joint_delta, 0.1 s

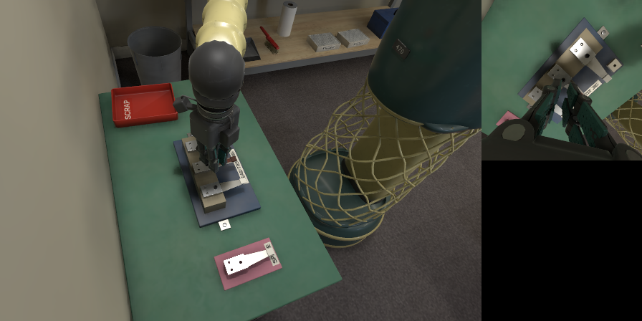R joints 89 8 94 78 88 95 130, 787 180 101, -1 -1 -100, -87 -50 1, 14. Torso joints 640. Camera 890 523 605, -26 -52 -81, -95 30 11

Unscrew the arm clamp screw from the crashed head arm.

R497499496500491491502500
